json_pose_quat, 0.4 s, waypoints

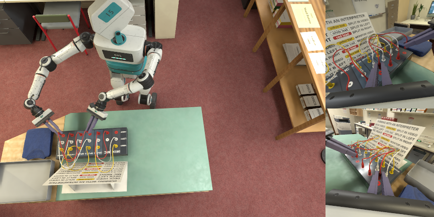R 693 -296 117, 50 71 -49, 82 -58 0, 11. L 645 -116 114, 80 -34 -50, -39 -92 0, 11. Base. Camera 962 401 1507, -37 -3 -93, -15 99 2
{"right": {"position": [0.693, -0.296, 0.117], "rotation": [0.233, -0.767, -0.396, -0.448], "gripper": 0.011}, "left": {"position": [0.645, -0.116, 0.114], "rotation": [0.102, 0.848, -0.173, 0.491], "gripper": 0.011}, "base": [0.000, 0.000, 0.000]}

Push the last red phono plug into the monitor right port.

{"right": {"position": [0.693, -0.296, 0.113], "gripper": 0.000}, "left": {"position": [0.645, -0.115, 0.111], "rotation": [0.101, 0.848, -0.173, 0.491], "gripper": 0.000}}
